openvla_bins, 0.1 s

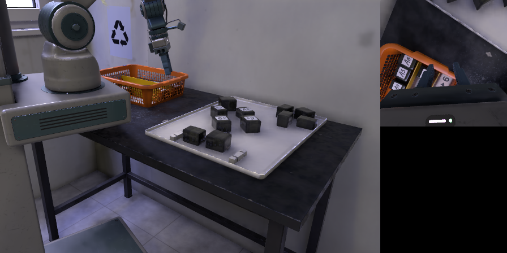R -81 -211 1142, 23 91 36, -4 38 -93, 42. Base. Camera 379, 3 -92 -38

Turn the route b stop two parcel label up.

137 139 110 125 158 132 98 128 128 128
